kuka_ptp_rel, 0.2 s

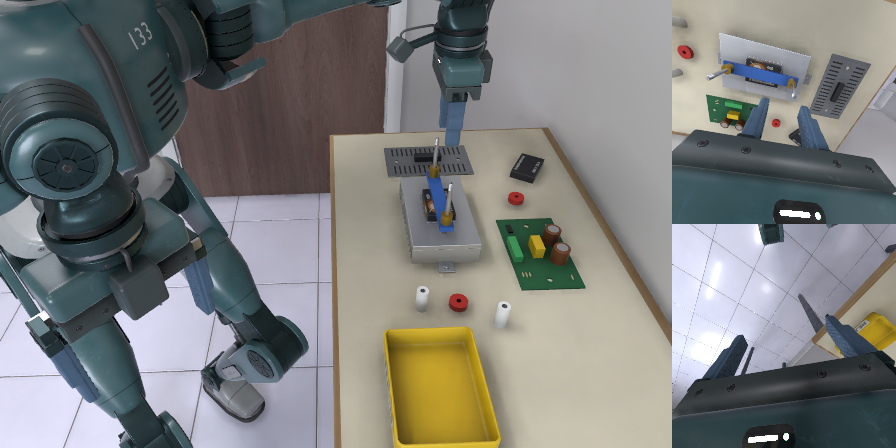R joints 108 42 -90 113 -73 96 -108, 391 -144 946, 0 0 -100, 0 100 0, 110. L joints 88 80 -73 115 96 -103 79, 372 377 913, 1 0 -100, -68 73 -1, 41. Torso joints 267. Base. Camera 710 -232 1325, -52 54 -66, 74 67 -3

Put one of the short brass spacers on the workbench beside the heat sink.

R: PTP_REL {A1 -0.03, A2 -0.02, A3 -0.01, A4 -0.06, A5 -0.01, A6 0.00, A7 -0.04}
L: PTP_REL {A1 -3.20, A2 2.53, A3 -1.43, A4 2.99, A5 -1.87, A6 4.21, A7 0.03}
